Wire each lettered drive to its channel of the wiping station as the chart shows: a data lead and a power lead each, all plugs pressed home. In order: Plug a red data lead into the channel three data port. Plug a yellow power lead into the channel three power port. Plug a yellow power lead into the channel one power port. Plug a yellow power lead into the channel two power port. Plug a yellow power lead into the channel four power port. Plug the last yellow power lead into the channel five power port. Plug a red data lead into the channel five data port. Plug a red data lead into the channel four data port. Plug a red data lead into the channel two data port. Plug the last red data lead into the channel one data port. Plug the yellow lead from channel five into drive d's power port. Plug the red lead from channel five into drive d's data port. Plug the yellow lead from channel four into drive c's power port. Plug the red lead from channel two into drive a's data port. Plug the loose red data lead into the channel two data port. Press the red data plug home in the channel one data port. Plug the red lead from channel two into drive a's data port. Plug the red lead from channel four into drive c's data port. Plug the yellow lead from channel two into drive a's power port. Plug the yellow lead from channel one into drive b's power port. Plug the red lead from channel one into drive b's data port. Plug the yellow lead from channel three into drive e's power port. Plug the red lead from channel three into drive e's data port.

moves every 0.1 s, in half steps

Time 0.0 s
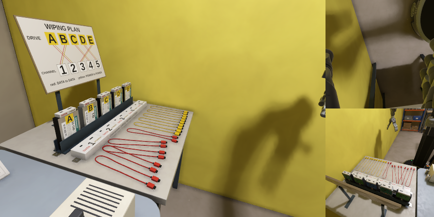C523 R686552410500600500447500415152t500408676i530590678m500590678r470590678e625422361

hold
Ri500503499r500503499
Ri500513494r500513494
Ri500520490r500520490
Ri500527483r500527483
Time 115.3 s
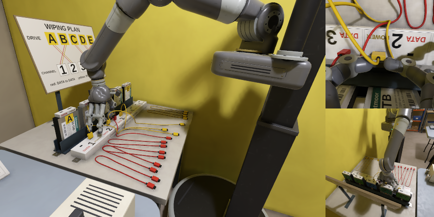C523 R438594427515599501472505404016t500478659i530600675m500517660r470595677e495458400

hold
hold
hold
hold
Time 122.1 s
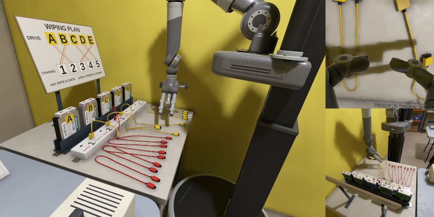C523 R520592474502600496481496402031t500472658i530624657m500526660r470625657e520425462

R576512546499496503500e569506595
R572510543499496503500e571506584
R570510541497498503500e554510561
R559508535497498503500e529510536
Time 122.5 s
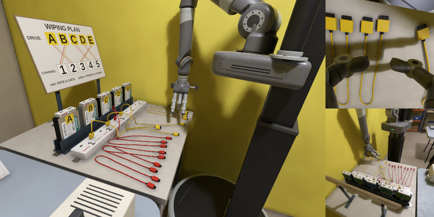C523 R534594483501600495482495402031t500472658i530624657m500526660r470625657e534427479

R542506525499498503500
R523504515
hold
hold
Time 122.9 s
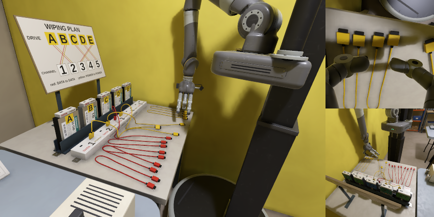C523 R542596488499600493483493402031t500472658i530624657m500526660r470625657e536428483

hold
hold
hold
hold
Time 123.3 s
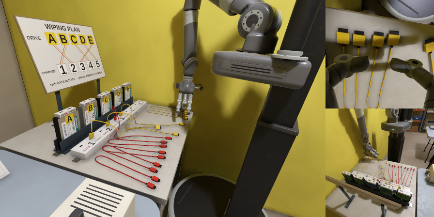C523 R542596488499600494483494402031t500472658i530624657m500526660r470625657e536428483

hold
hold
hold
hold
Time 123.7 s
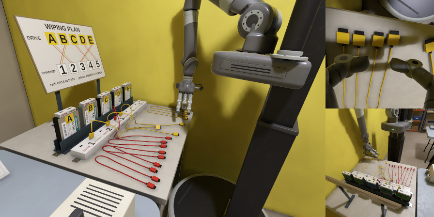C523 R542595488499600494483494402031t500472658i530624657m500526660r470625657e536428483

hold
hold
hold
hold
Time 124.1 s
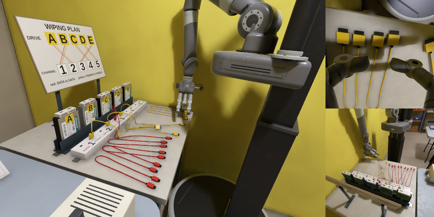C523 R542595488499600494483494402031t500472658i530624657m500526660r470625657e536428483

hold
hold
hold
hold
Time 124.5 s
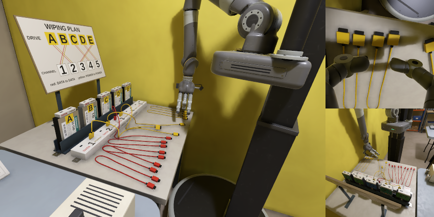C523 R542595488499600494483494402031t500472658i530624657m500526660r470625657e536428483

hold
hold
R500506500
R496516501
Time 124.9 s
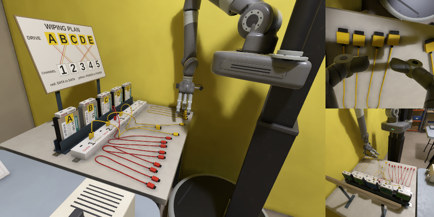C523 R542596488499600494483494402031t500472658i530624657m500526660r470625657e536429483

R493530503
R489542504
R489546504500502500500
R491542504
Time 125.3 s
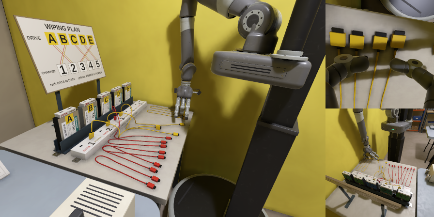C523 R540605488499600493483493402031t500472658i530624657m500526660r470625657e531438485

R497532503
R503522501
R510512498
R517504493
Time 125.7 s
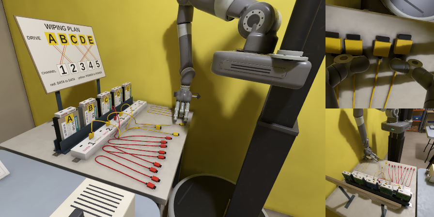C523 R540610489499600494482494402031t500472658i530624657m500526660r470625657e527443484

R517500493
R510500498
R504502499
hold
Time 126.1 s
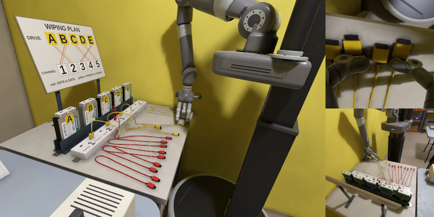C523 R542610488499600494482494402030t500472658i530624657m500526660r470625657e525444483

R502500499
R502500499
Rt500501500
hold
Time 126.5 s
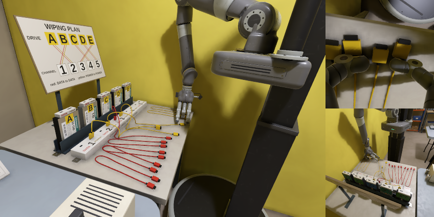C523 R543610488499600494483494402030t500472658i530624657m500526660r470625657e525444483

R500500500500502500500
R498500501500512500500
R494500500500522500500
R494500500500516500500
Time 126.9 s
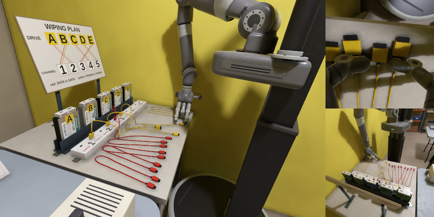C523 R542610488499600494474494404030t500473658i530624657m500526660r470625657e527444484

R498500501500506500500
hold
Rt500504500m500496500
Rm500495500
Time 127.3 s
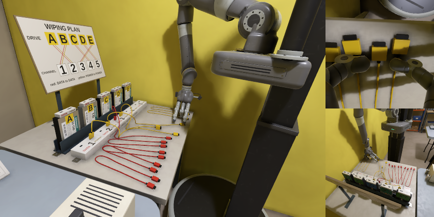C523 R542610488499600494471494404029t500473658i530624657m500525660r470625657e527444484

Rt500504500
Rt500503500m500495500
Rt500503500m500495500
Rt500503500m500495500
